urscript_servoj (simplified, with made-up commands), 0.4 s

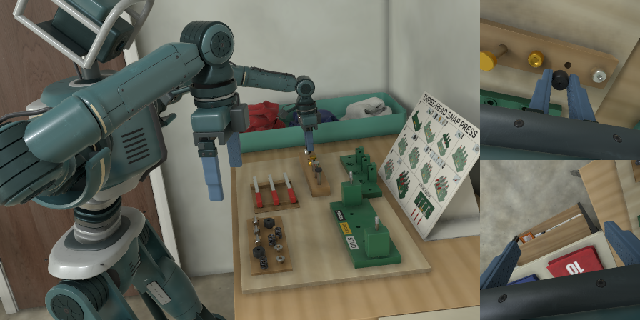R joints 129 57 -100 108 -63 105 -127, 384 -260 411, 0 0 -100, 0 100 0, 110. L joints 68 79 -85 64 94 -72 2, 400 624 97, 1 0 -100, -30 96 0, 21. Torso joints 425. Base. Camera 610 -943 735, -26 88 -39, 97 23 -12
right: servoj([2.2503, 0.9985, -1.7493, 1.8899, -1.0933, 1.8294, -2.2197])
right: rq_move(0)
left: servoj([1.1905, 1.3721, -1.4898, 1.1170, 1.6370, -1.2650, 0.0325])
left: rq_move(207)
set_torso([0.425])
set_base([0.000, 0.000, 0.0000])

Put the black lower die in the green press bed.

left: servoj([1.3618, 1.3433, -1.5395, 1.3564, 1.5639, -1.3892, 0.6029])
left: rq_move(254)
